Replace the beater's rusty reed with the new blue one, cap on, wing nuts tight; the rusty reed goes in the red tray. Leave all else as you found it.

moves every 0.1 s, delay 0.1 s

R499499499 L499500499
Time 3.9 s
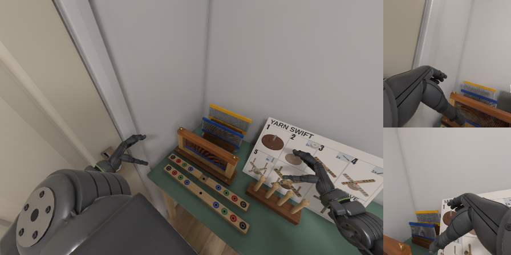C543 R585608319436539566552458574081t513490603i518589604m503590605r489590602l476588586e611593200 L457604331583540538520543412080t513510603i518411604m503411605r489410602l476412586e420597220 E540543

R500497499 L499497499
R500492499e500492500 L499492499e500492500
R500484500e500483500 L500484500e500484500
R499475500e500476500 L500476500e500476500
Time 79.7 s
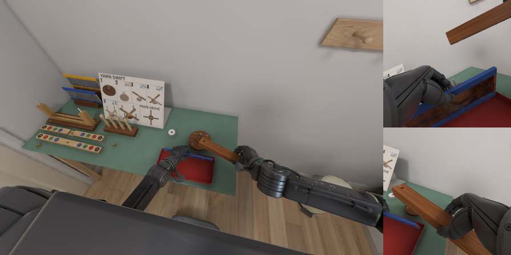C554 R544636312464591521534492594029t513518605i517561605m504558605r489556602l477557592e619583248 L496664329546582535481547414004t513470604i519453605m505453605r491464547l482465543e434623231 E512554

hold
hold
L499503498505498500500
L499507497508497500500
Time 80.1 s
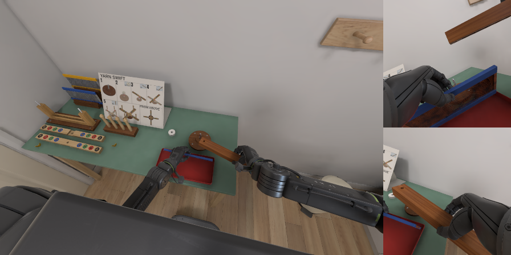C554 R544636312464591521534492594029t513518605i517561605m504558605r489556602l477557592e619583247 L496664328546581536481548415004t513470604i520453604m505453605r491464547l482465543e433623231 E512554

L499510497508497500500
L499510498506498500500
L499510499
L499509499t500491497i499505498m500504498
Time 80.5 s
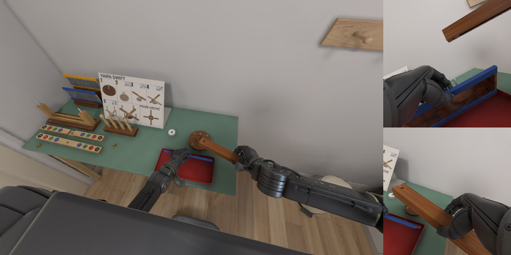C554 R544636312464591521534492594029t513518605i517561605m504558605r489556602l477557592e619583248 L495668328545578544484556419004t513470604i520453604m505453605r491464547l482465543e437623229 E512554

Lt500497499i500502499m500502499
Rt500523494i500489498m500493498r501495498 Lt500501500i500499500m500499500
Lt500501500i500499500m500499500
Lt500501500i500498500m500498500
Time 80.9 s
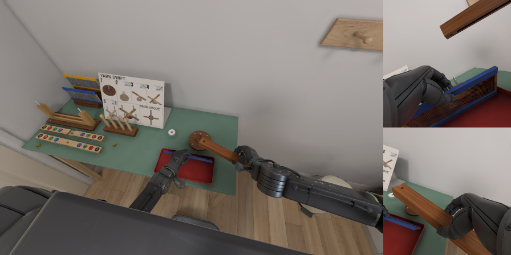C554 R544636312464591521534492594029t513518605i518561605m504558605r490556602l477557592e619583248 L495670328545578545484556419007t512472605i520452605m505452605r491464547l482465543e437623229 E512554

Rt500523493r500497499 Lt500501500
Lt500502500i500498500m500498500
L499501499t500508500i500492501m500491500r500500501l500501502
L498503497t500515499i500486501m500486500r500502505l501502503
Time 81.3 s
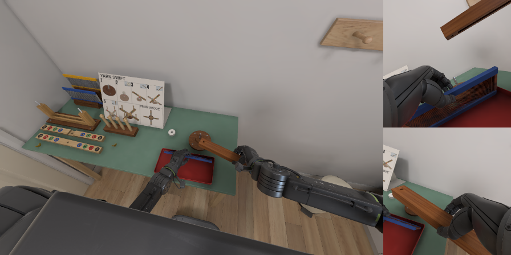C554 R544636312464591521534492594029t512518605i518561605m504559605r490556602l477557592e619583248 L495670328545578545484556419011t512473605i520450604m505450605r491464547l482465543e437623229 E512554

L497506493t501521499i500482501m500483500r500501504l500501504
L497508490t501523498i500483500m500484500
L497510488t501518498i500490500r500502503l500500501
L497511488r500502503l500500501
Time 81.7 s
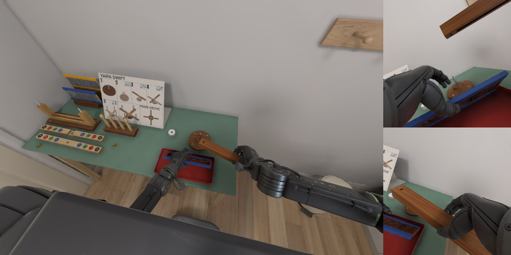C554 R544636312464591521534492594029t512518605i518561605m504559605r489556602l477557592e619583248 L495672326545578545484556419052t513496604i520431606m505432605r491465551l482467547e437623228 E512554

L497512489t500503499l500500501
L497513489t501499500l500500501
L498515491t500495501r500499501l501500501
L498515492t500493501l501500501
